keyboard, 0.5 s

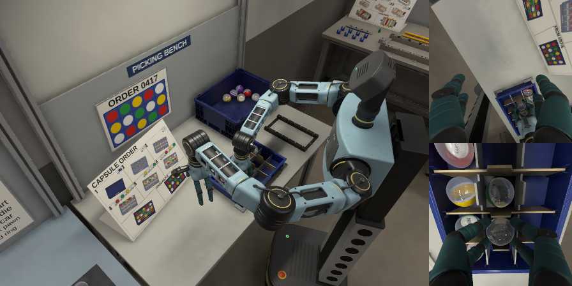R 111 1104 856, 1 100 0, 75 0 -67, 29, tips 19 -22 131, 19 23 131, -19 23 131, -19 -23 131. L -56 911 661, 0 100 0, -40 0 92, 112, tips 18 66 131, 19 -66 131, -19 -66 131, -19 66 131. Base. Camera 1160, 0 72 69, 100 0 0

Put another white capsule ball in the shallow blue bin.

R> z7 thumb 0 -12 2 index 0 17 4 middle 0 16 3 ring 0 -17 3
